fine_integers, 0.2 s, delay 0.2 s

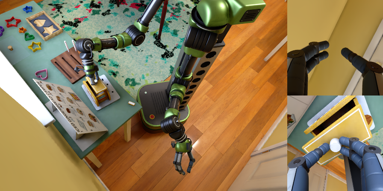R 574 92 944, -9 5 -99, -13 -99 -4, 18, tips 0 -19 146, 12 16 146, -12 16 147. L 207 696 969, 14 92 -37, -93 0 -36, 24, tips 0 21 145, 12 -20 147, -12 -20 147. Base. Camera 493 748 1927, -17 -45 -88, -97 22 7
57430,9153,94354,-30881,2053,1503,1804,0,-1898,14562,1151,1605,14637,-1152,1627,14655,20652,69584,96904,-15826,12328,6723,2362,0,2056,14510,1151,-2004,14672,-1152,-2029,14695,0,0,0

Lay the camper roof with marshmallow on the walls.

58270,8557,92626,-31369,2085,-62,1429,0,-1630,14570,1151,1373,14658,-1151,1382,14665,20699,69572,96903,-15810,12321,6731,2338,0,2062,14506,1151,-1969,14663,-1152,-2039,14690,4,-11,0
